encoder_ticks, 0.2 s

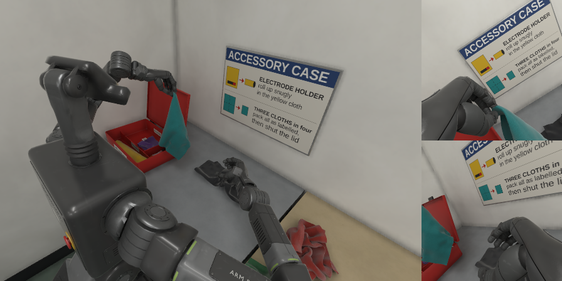R joints 60 74 -69 126 97 -10 41, 418 -116 1026, -2 89 -45, 96 14 23, 46, tips 15 16 124, 21 78 125, 4 77 125, -13 78 122, -28 80 109. L joints 98 58 -46 126 71 -88 57, 432 197 1238, 40 -18 -90, -90 11 -42, 0, tips 15 -45 122, 21 -56 125, 4 -53 124, -12 -50 121, -28 -52 109. Torso joints 278. Base. Camera -86 -470 1559, 64 54 -55, 67 -74 5
2732,2889,1257,3484,3151,1940,2510,46,15,16,124,21,78,125,4,77,125,-13,78,122,-28,80,109,3164,2714,1520,3486,2858,1041,2692,0,15,-45,122,21,-56,125,4,-53,124,-12,-50,121,-28,-52,109,278,0,0,2048

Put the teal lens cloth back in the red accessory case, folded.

2706,2884,1271,3488,3191,1960,2461,46,15,16,124,21,78,125,4,78,125,-13,78,122,-28,80,109,3169,2673,1493,3509,2833,1039,2751,0,17,-56,117,21,-46,121,4,-53,123,-12,-51,121,-28,-52,109,279,0,0,2048
